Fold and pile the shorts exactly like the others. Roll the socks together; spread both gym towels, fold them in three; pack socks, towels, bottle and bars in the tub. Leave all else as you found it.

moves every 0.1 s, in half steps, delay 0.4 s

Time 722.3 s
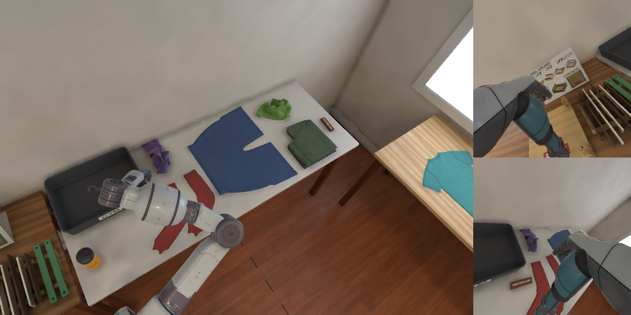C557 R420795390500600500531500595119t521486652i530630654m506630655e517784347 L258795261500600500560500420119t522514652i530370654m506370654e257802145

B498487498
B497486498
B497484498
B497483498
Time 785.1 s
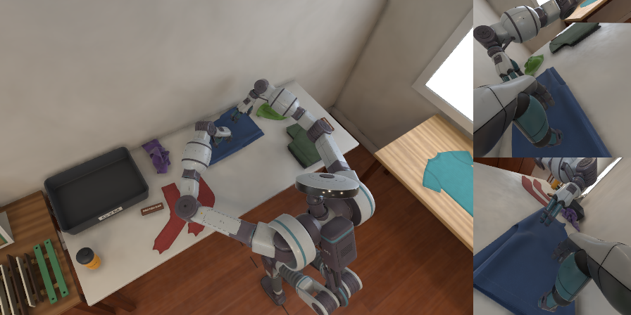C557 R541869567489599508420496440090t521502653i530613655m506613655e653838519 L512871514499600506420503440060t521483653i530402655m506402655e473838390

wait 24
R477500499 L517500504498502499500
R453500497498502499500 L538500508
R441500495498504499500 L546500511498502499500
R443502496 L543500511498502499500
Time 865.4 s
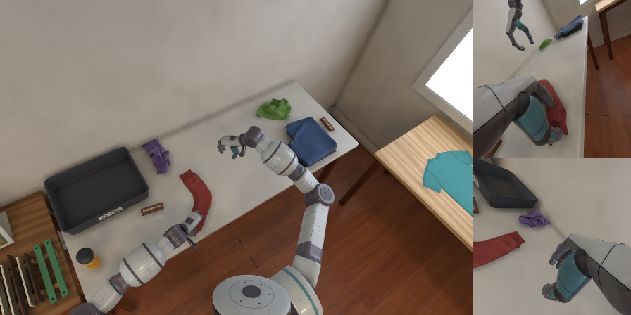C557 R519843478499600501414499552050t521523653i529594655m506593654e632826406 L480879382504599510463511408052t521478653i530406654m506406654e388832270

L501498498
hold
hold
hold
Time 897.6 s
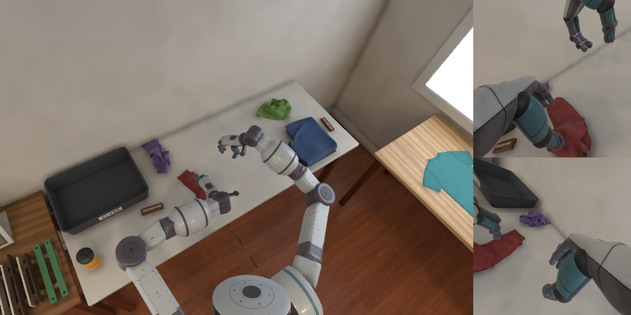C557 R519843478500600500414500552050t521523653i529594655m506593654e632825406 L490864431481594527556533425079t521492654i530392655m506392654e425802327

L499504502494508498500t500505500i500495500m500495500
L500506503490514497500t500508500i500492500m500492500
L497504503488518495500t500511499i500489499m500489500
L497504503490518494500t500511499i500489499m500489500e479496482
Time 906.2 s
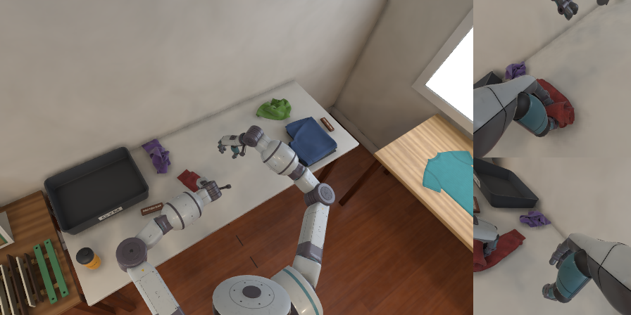C557 R519843478500600500414500552050t521523653i529594655m506593654e632825406 L490879432504600494553493415006t521456653i530429654m506429653e425808327

L492498506492472494500t503486496
L492498506495474493500t503487496
L495502503497484497500i500509497
Lt503487496
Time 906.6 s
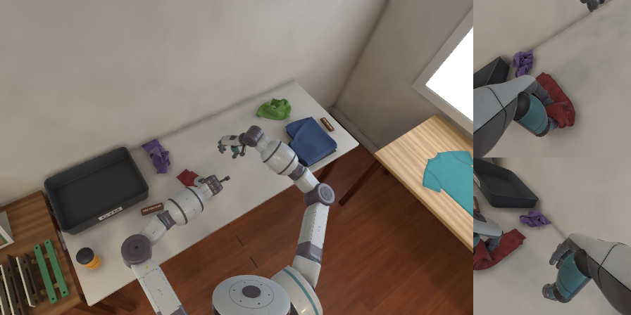C557 R519843478500600500414500552050t521523653i529594655m506593654e632826407 L489878433510599490569486429006t520456653i530429654m506428654e429808330

Lt502488497i500508497m500503499
hold
Lt502489497i500507498
L497500503500504500500t502499499i500497500m500494500
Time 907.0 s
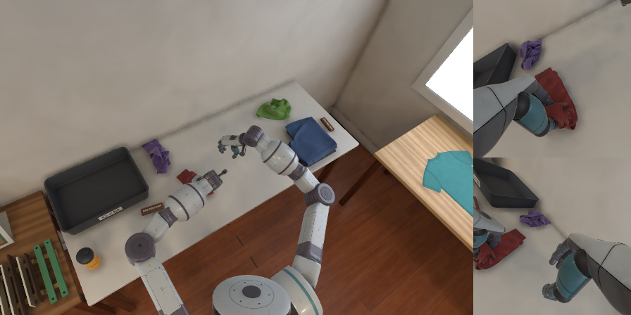C557 R519843478500600500414500552050t521523653i529594655m506593654e632825406 L488878434516598489579480442007t520456653i529430655m506429654e431809332

L493500505502508501500t502519501i500481501m500481501
L492498506t501531501i500467500m500475501
L493498505498502499500t500531500m500474500
L493498505497500497500t500518499i500483499
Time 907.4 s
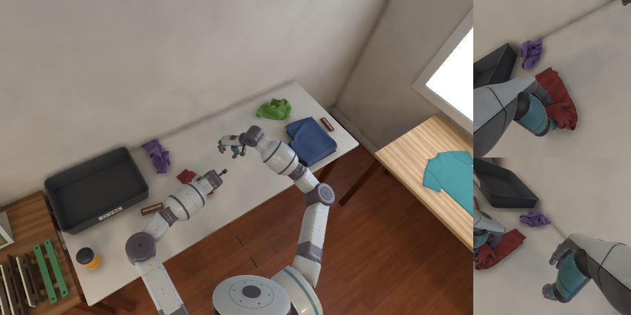C557 R519843478500600500414500552050t521523653i529594655m506593654e632825407 L488878435516598489579481442007t520456653i530429655m506428654e432809333

L493500505498500496500
L493498505
L493498505498500499500m500499500
L495498506498500499500
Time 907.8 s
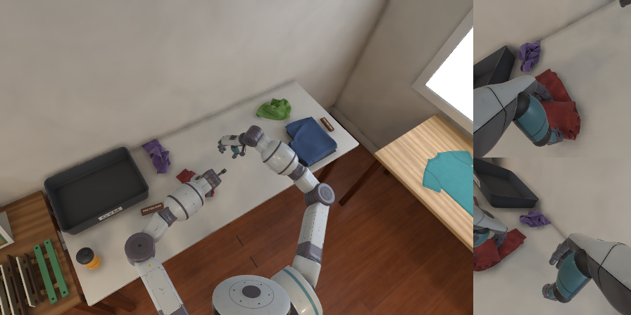C557 R519843478500600500414500552050t521523653i529594655m506593654e632825407 L486878436516598488577480440068t521487654i530398655m506399655e431809332

L496500505498500499500
L495500503t500499500
L495498503498500499500
L495498503
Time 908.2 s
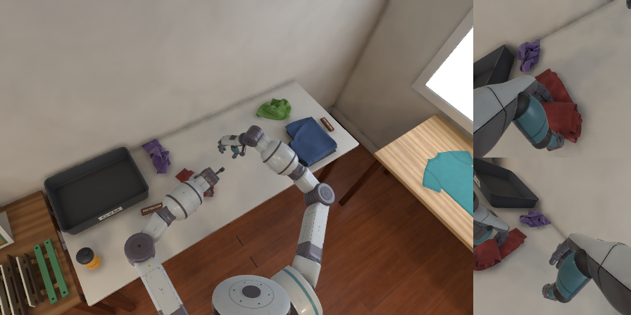C557 R519843478500600500414500552050t521523653i529594655m506593654e632825407 L485877437517598487577478440075t521490653i530394655m506395655e431809332

L495498503
L492498506
L488498511502500501500
L487498512503500503500
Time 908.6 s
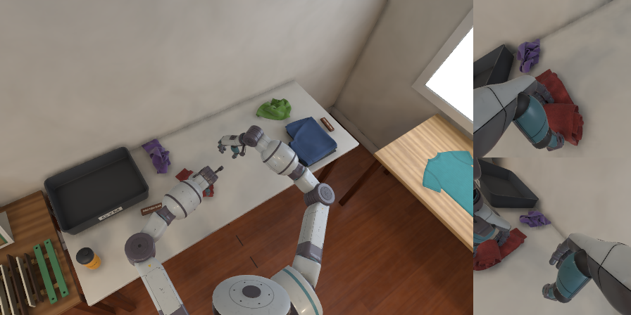C557 R519843478500600500414500552050t521523653i529594655m506593654e632825407 L484877437518597486577477440075t521490653i530394655m506394655e431810332

L485498511
L485496511502500501500e503490503
L485496511503500503500
L485496511
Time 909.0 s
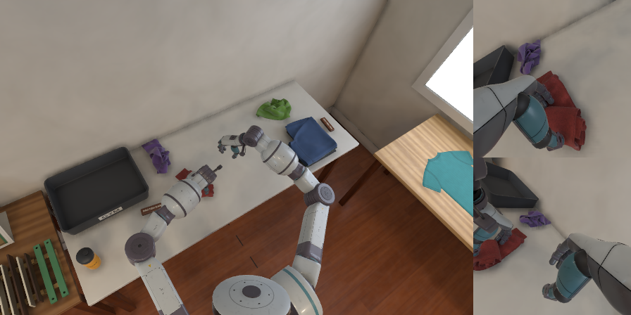C557 R519843478500600500414500552050t521523653i529594655m506593654e632825407 L482876439518597486577478440075t521490653i530394655m506394655e431810332

L485496511503500503500
L485496511505500507500
L487494512508500512500
L487494512510500513500
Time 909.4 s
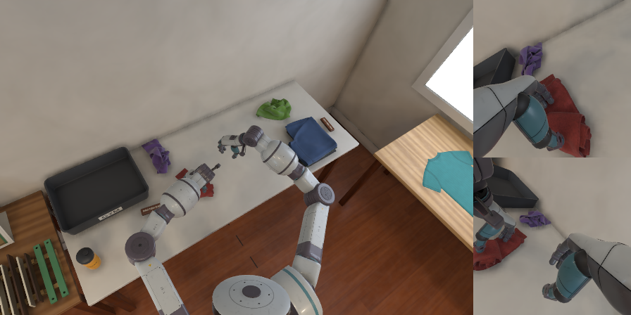C557 R519843478500600500414500552050t521523653i529594655m506593654e632825407 L478876442516598488577480439075t521490653i530394655m506394655e432809333

L485496511511500512500
L484498510511500512500
L485496511509498511500
L492496506506500508500
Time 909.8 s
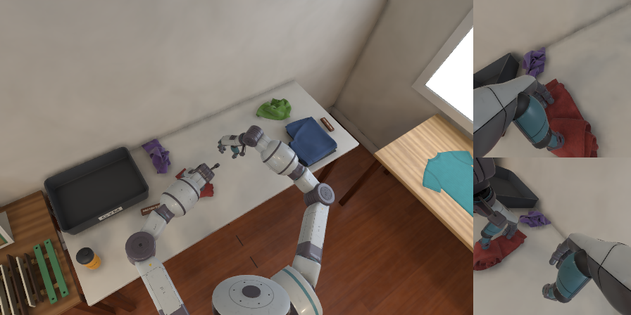C557 R519843478500600500414500552050t521523653i529594655m506593654e632825407 L475875444510599492578487439075t521490653i530394655m506394655e432808333

hold
L500500500500500500500
hold
hold
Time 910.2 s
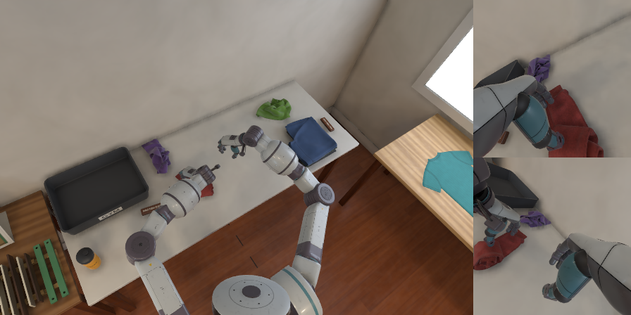C557 R519843478500600500414500552050t521523653i529594655m506593654e632825407 L472874447502600499579497439075t521490653i530394655m506394655e432806333

L501500498502502501500
L509494492505508507500t500496500i500504500m500504500
L516486485511516512500t500492500i500507500m500507500e486480488
L521480481515520513500t500495500i500505500m500505500e480470480
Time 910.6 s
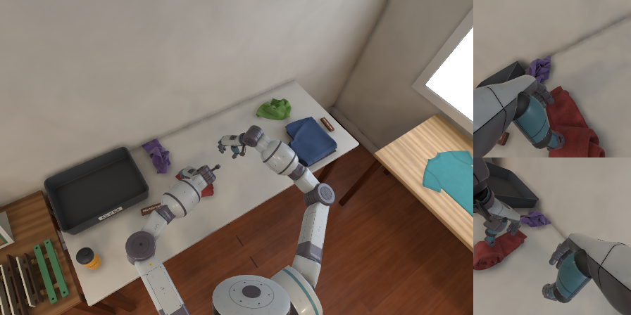C557 R519843478500600500414500552050t521523653i529594655m506593654e632825407 L472874447502600499579498438075t521490653i530394655m506394655e432806333

L521478481515520513500t500496500i500505500m500505500e478474479
L520482480514520515500t500497500i500505500m500505500
L521486481514520515500t500496500
L524492478515522513500t499500500i500501500m500501500
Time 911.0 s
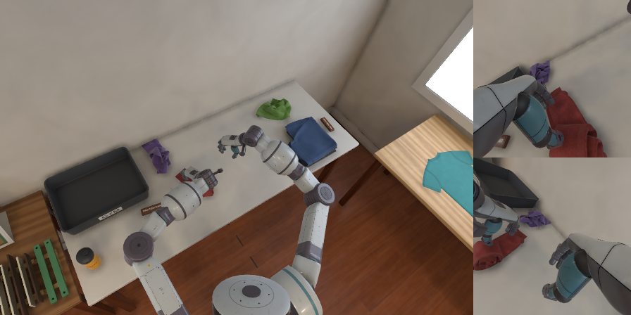C557 R519843478500600500414500552050t521523653i529594655m506593654e632825407 L474872445496600505573506432065t521485653i530399655m506399655e430804331

L526500472516524509500t500495500i500503500m500502500
L526502470518526507500t500499500i500501500m500501500e471500475
L526502470516526509500t500498500i500502500e474496475
L528504471516526509500i500499500m500499500e477500478
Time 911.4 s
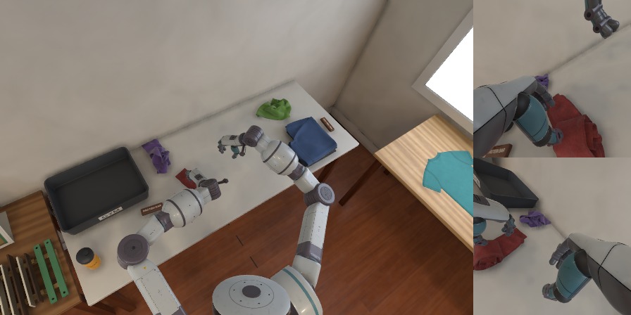C557 R519843478500600500414500552050t521523653i529594655m506593654e632825407 L478868442487598517561522424056t521481653i530404655m506405655e426799327

L528502471518524507500
L527510468515526507500
L525504474515524507500
L517504483510516503500
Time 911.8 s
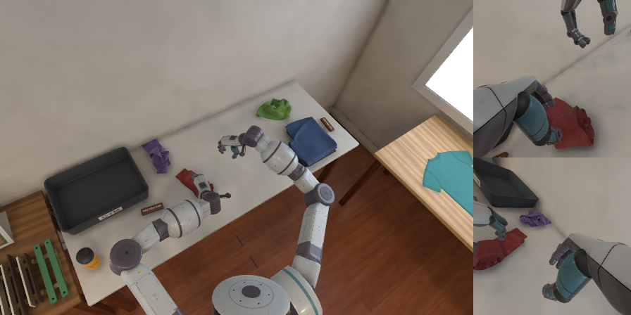C557 R519843478500600500414500552050t521523653i529594655m506593654e632826407 L484868436484594532544535417053t521479653i530406655m506405655e421799322

hold
L500502500500500500500
Le503494503
hold
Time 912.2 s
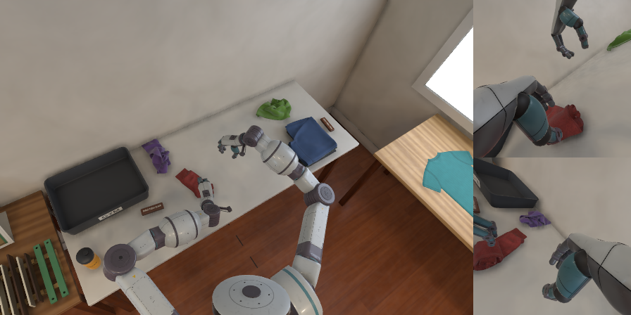C557 R519843478500600500414500552050t521523653i529594655m506593654e632825407 L489869430486588545527547416054t521479653i530405655m506405655e416801317

hold
L499508502t500499500i500501500m500502500
L499520502503500500500t500496500i500503500m500501500
L500526503504500501500t500499500i500501500m500501500
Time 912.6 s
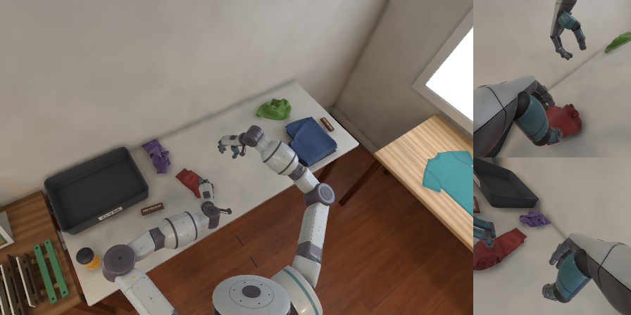C557 R519843478500600500414500552050t521523653i529594655m506593654e632825407 L490869430486588546526548416054t521479653i530405655m506405655e415801317

L499526504e503514505
L499524504503500500500
L499522502503500500500
L498518499502500501500
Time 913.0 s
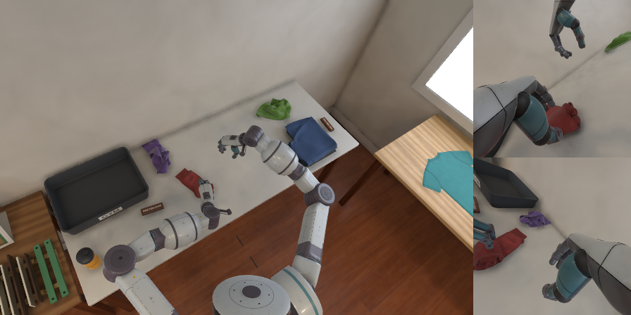C557 R519843478500600500414500552050t521523653i529594655m506593654e632826407 L489872430486587546526548416050t521477653i530407655m506406655e415803317

hold
hold
hold
Lt500497500i500504500m500504500
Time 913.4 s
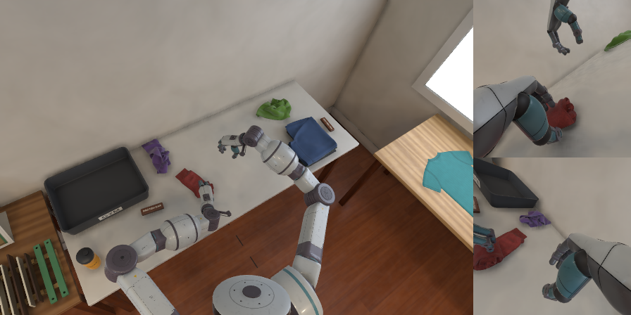C557 R519843478500600500414500552050t521523653i529594655m506593654e632825406 L489877431486587548526550417051t521478653i530406655m506406655e415807318

L500502503502500501500t500496500i500505500m500505500
L499504504503500500500t500496500i500505500m500505500
L499504504503500500500t500496500i500505500m500505500
Lt500496500i500505500m500505500
L500502503504500501500t500496500i500505500m500505500
L500504503t500496500i500505500m500505500
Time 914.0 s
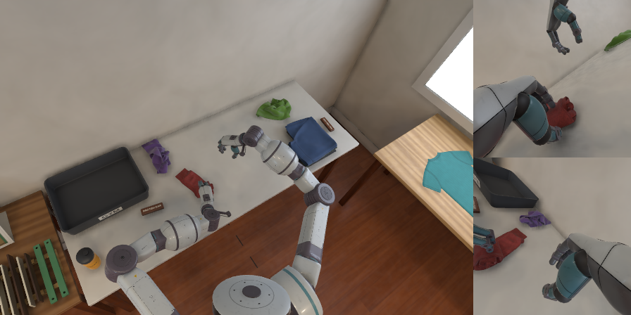C557 R519843478500600500414500552050t521523653i529594655m506593654e632825406 L489877431485586549525551418046t521475653i530409655m506409655e415808318

L499504502504500501500t500496500i500505500m500505500
L499502502t500496500i500506500m500505500
L499504502504500501500t500495500i500506500m500505500
L500504503506500502500t500495500i500506500m500505500e500502503
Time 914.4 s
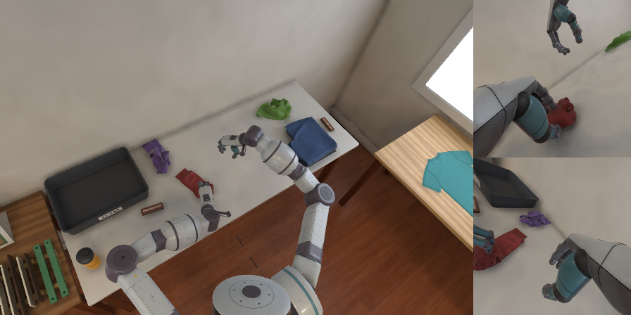C557 R519843478500600500414500552050t521523653i529594655m506593654e632825406 L489877432485585551525553419035t522471653i530415655m506415655e415809318

L500504503506500502500t500495500i500506500m500505500
L500502503506500502500t500495500i500506500m500506500
L500502500506500502500t500495500i500507500m500506500
L500506500509500502500t500495500i500507500m500506500
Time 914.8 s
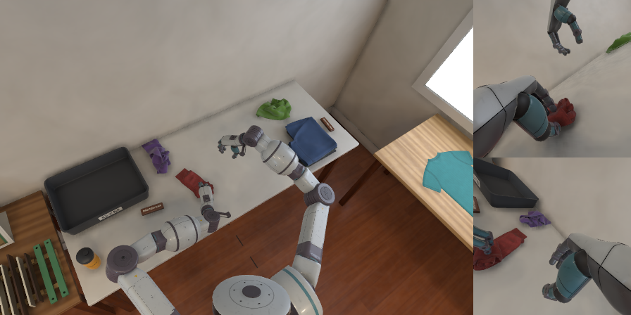C557 R519843478500600500414500552050t521523653i529594655m506593654e632825406 L489878433484583553525555420024t522466653i530422655m506421655e415811318

L500506500510500503500t499495499i500508499m500506499
L499506502509500502500t499494500i500508499m500507500
L500504503507500501500i500508498m500506499
L499504502504500501500t500496499m500507499
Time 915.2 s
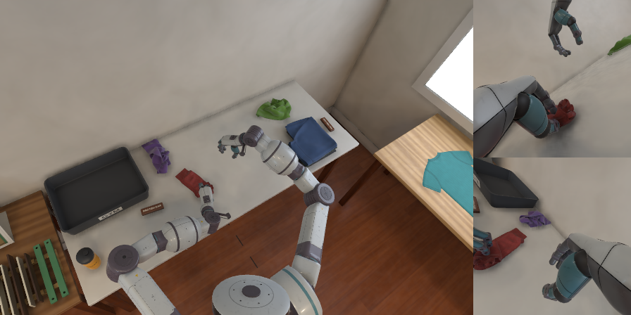C557 R519843478500600500414500552050t521523653i529594655m506593654e632826407 L489879433483581556524559423012t522460654i530429655m506428655e416812319

L500504500t500491498i500508498m500505498
Lt501481494i499514495m501507496
Lt502472490i498520492m501509495
Lt503470488i498520491m501511494
